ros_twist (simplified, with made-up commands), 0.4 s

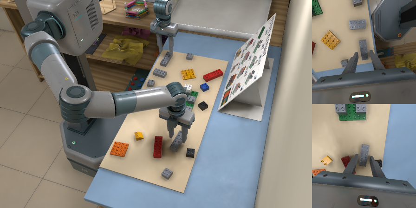R 680 -260 49, 0 0 -100, 100 -6 0, 46. L 419 193 70, 0 0 -100, -100 -3 0, 46. Camera 1011 -942 1142, -34 56 -76, 90 43 -8

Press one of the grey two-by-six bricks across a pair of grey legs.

right_twist: {linear: {x: 0.000, y: 0.003, z: -0.050}, angular: {x: 0.00, y: 0.00, z: 0.00}}
right_gripper: {position: 0.046}
left_twist: {linear: {x: 0.000, y: 0.000, z: 0.000}, angular: {x: 0.00, y: 0.00, z: 0.00}}
left_gripper: {position: 0.046}
